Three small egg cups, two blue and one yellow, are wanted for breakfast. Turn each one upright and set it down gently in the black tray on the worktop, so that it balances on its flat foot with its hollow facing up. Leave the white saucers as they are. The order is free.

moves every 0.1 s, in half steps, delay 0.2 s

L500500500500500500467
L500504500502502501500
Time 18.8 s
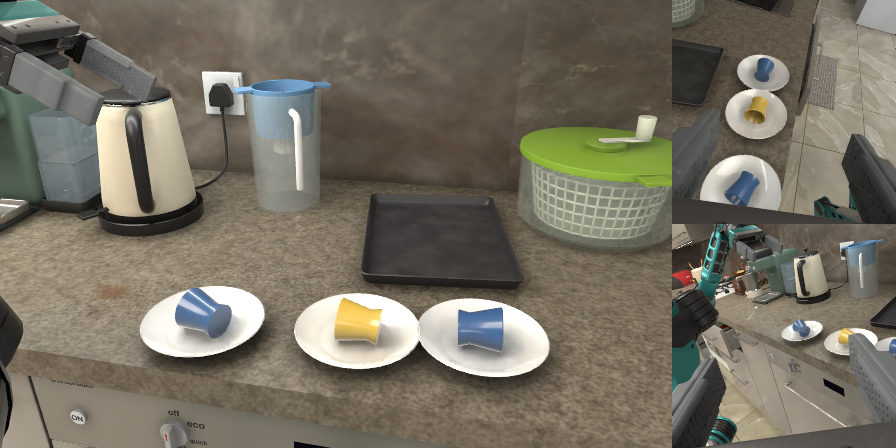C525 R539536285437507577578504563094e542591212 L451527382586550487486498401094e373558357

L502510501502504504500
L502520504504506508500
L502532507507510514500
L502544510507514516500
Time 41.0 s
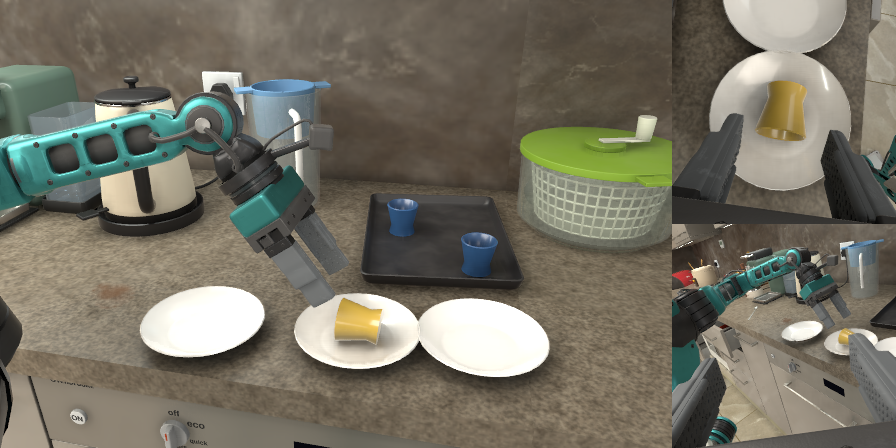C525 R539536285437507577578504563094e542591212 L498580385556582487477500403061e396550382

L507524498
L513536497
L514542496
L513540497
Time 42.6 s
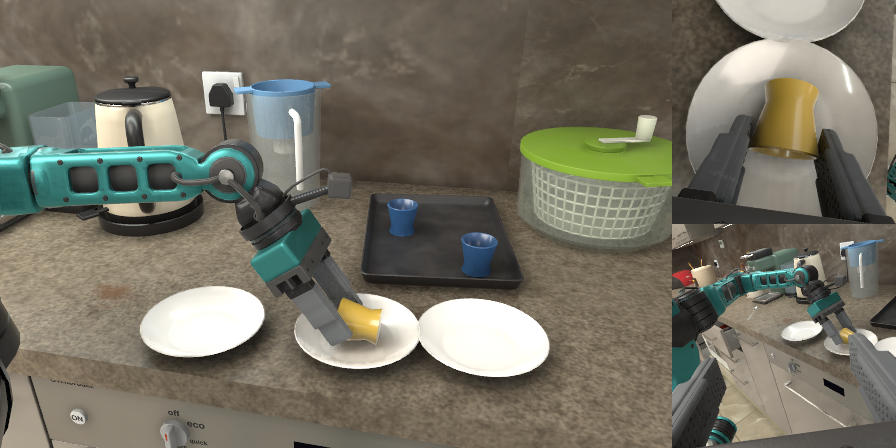C525 R539536285437507577578504563094e542591212 L503593384556582487477500403049e399549384

L500500500500500500494
L500498500
L500490500
L500478500
L500464500
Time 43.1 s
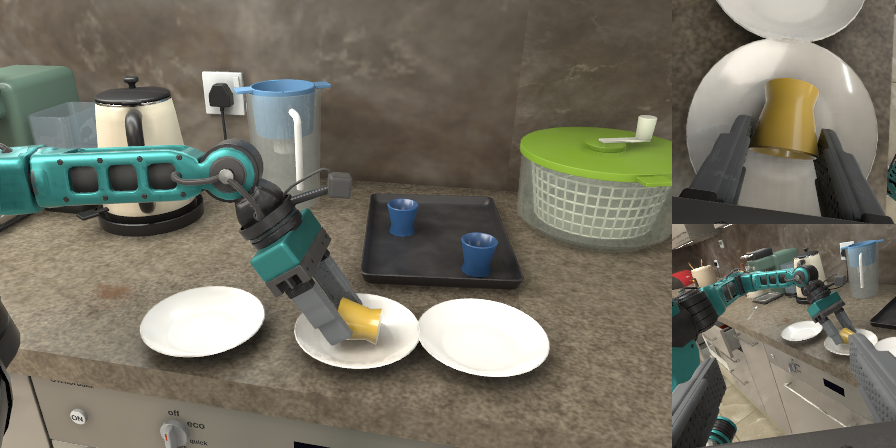C525 R539536285437507577578505563094e542591212 L503593384556582487477500403049e399549384

L500456500
L500454500
L501460498
L501478498
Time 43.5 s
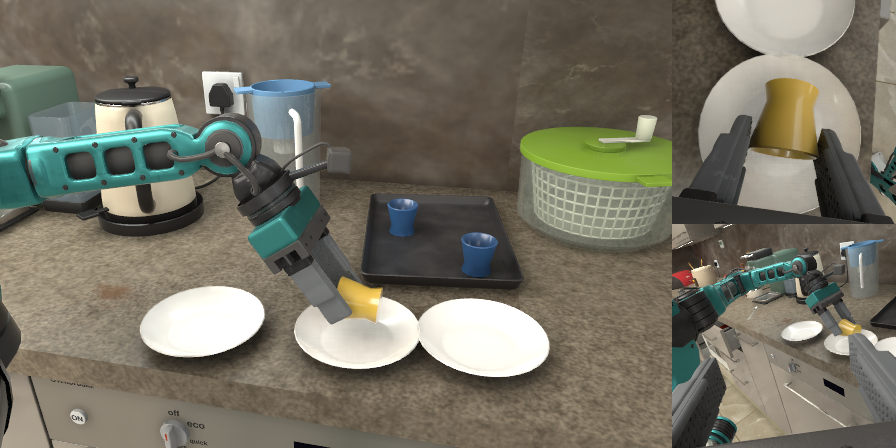C525 R539536285437507577578504563094e542591212 L503585385556582487477500403049e399549384

L500494500
hold
hold
L500494503506502502500
L502488507512504505500
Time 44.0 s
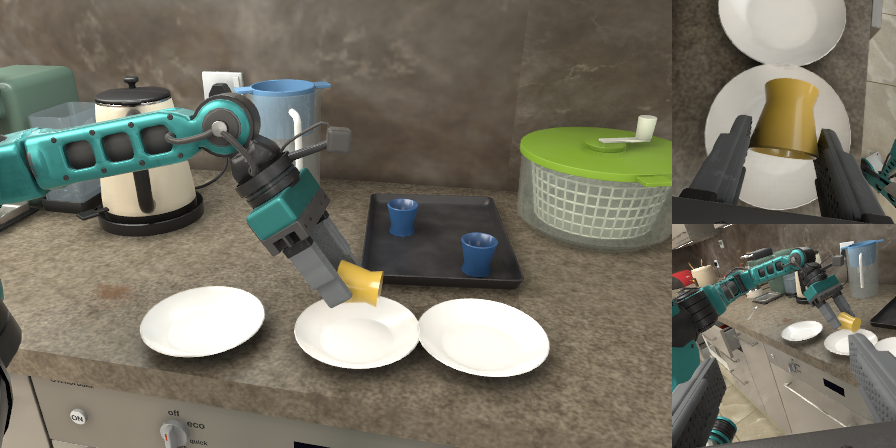C525 R539536285437507577578505563094e542591212 L503581384556582487477500403049e400548385

L504482511522508508500
L504480517529510511500
L508480522531512516500
L511484527530514517500
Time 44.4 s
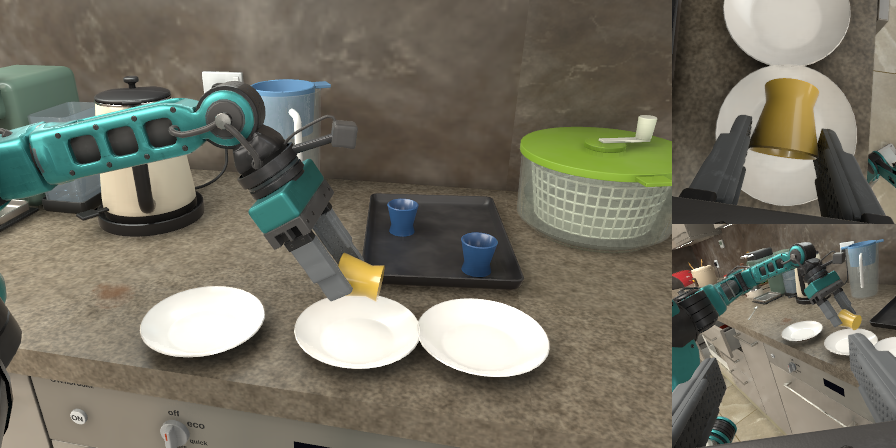C525 R539536285437507577578504563094e542591212 L503578386552585493474509404049e402548386

L512492533530514517500
L512496536532514518500
L515498541530514520500
L517498548529514521500
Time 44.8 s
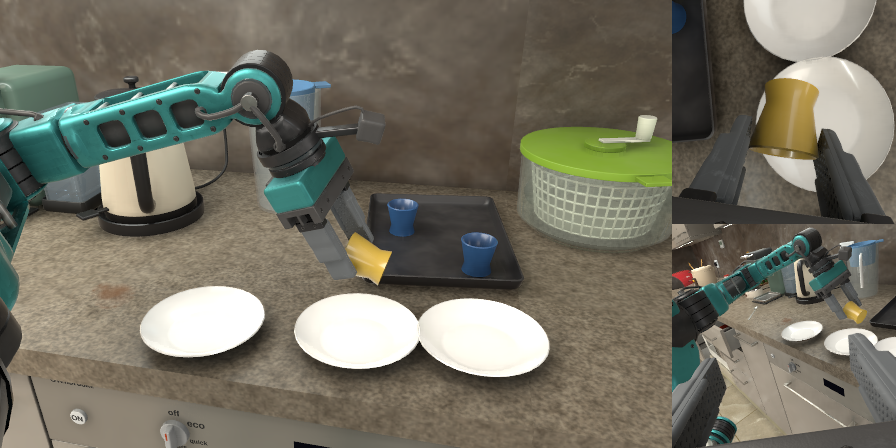C525 R539536285437507577578505563094e542591212 L505575392542590509462527411049e411545390

L518498554527514520500
L521498556526514522500
L523498560526514525500e549482507
L524498564526514525500
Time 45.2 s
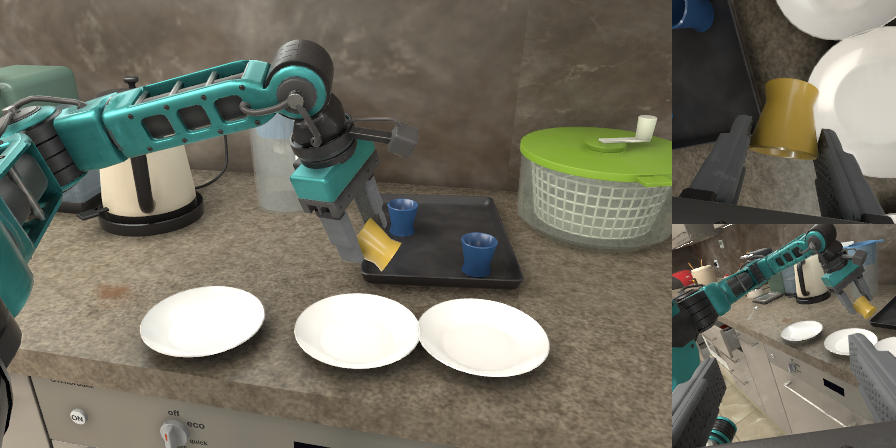C525 R539536285437507577578505563094e542591212 L509574402529592526447538424049e422542393

L523496566525514526500
L523498563522514526500
L522498558522514526500
L522498552521514528500
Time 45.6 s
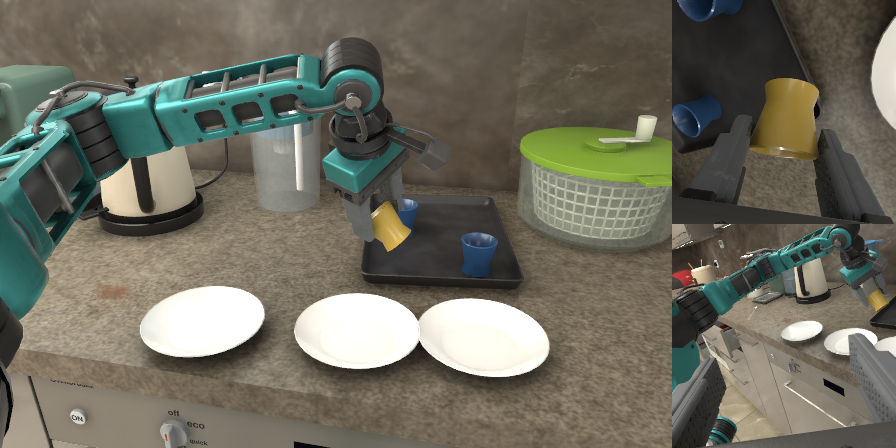C525 R539536285437507577578505563094e542591212 L514574416515590541432539438049e434539394

L519500547520512529500
L518500541520512529500
L517504535518512531500
L516510531517512532500
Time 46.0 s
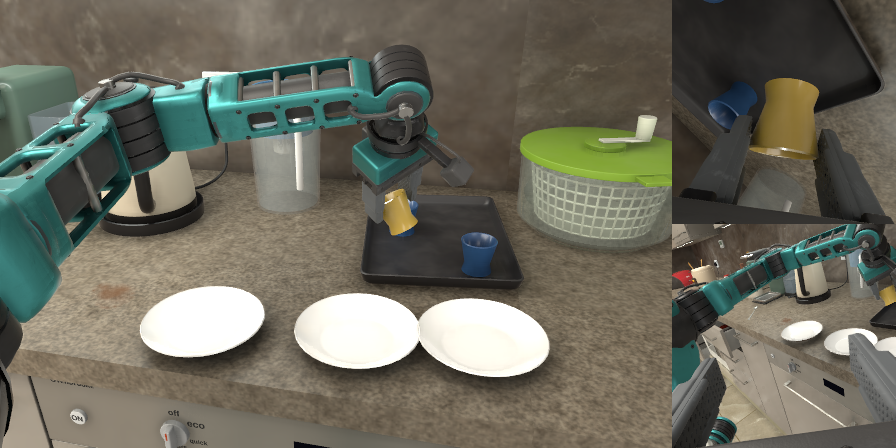C525 R539536285437507577578504563094e542591212 L519574428501584554418532452049e445537394

L512518526517510532500
L510526519516510531500
L508532515514508530500
L507536511511506527500
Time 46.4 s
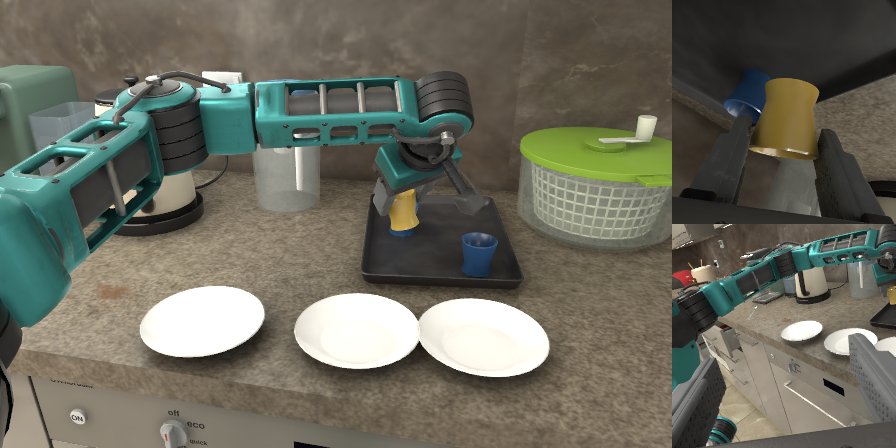C525 R539536285437507577578505563094e542591212 L522576435486574566409516463049e457536391

L505534507506504518500
L502534501502502507500
L500530500
L500524500
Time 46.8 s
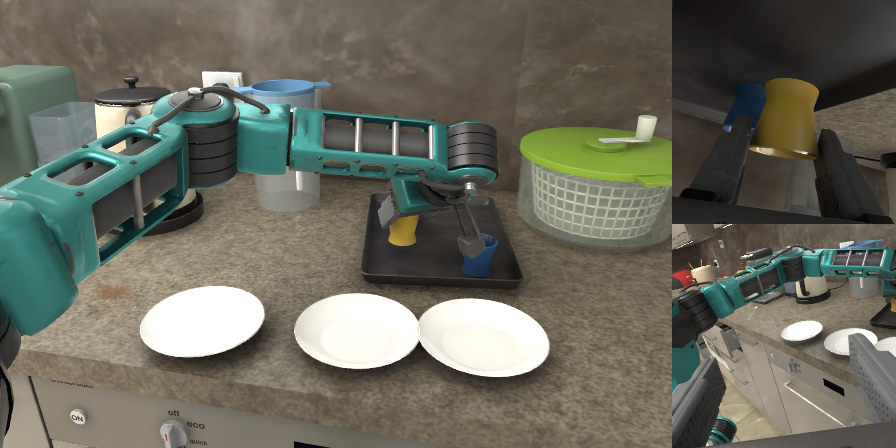C525 R539536285437507577578505563094e542591212 L524583438476565572405500468049e464539389

L500516500
L500510500
hold
hold
